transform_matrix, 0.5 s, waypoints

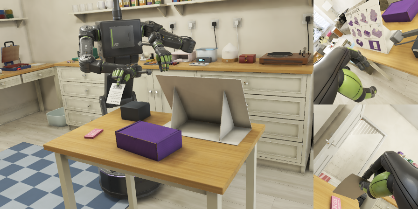R 641 -169 998, 55 -60 -58, 39 -43 81, 0, tips 15 40 123, 17 51 125, 6 45 66, -10 41 58, -22 41 53. L 531 131 1021, 21 0 -98, -98 1 -21, 47, tips 15 -16 124, 23 -78 125, 6 -78 126, -9 -40 66, -21 -39 60. Base. Camera 2119 -519 1335, -90 33 -29, 37 93 -8
right matrix: 0.734 0.392 0.554 0.641 0.679 -0.428 -0.597 -0.169 0.003 0.814 -0.581 0.998; gripper: 0.000; thumb: 0.015 0.040 0.123; index: 0.017 0.051 0.125; middle: 0.006 0.045 0.066; ring: -0.010 0.041 0.058; little: -0.022 0.041 0.053
left matrix: -0.005 -0.977 0.215 0.531 -1.000 0.006 0.002 0.131 -0.003 -0.215 -0.977 1.021; gripper: 0.047; thumb: 0.015 -0.016 0.124; index: 0.023 -0.078 0.125; middle: 0.006 -0.078 0.126; ring: -0.009 -0.040 0.066; little: -0.021 -0.039 0.060
base: 0.000 0.000 0.000

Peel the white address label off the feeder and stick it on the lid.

right matrix: 0.733 0.382 0.562 0.628 0.680 -0.429 -0.595 -0.167 0.013 0.818 -0.574 1.006; thumb: 0.015 0.044 0.122; index: 0.017 0.046 0.123; little: -0.021 0.041 0.053
left matrix: -0.004 -0.974 0.225 0.518 -1.000 0.005 0.003 0.133 -0.004 -0.225 -0.974 1.027; thumb: 0.014 -0.017 0.124; middle: 0.006 -0.078 0.125; ring: -0.010 -0.040 0.066
base: 0.028 -0.157 0.123
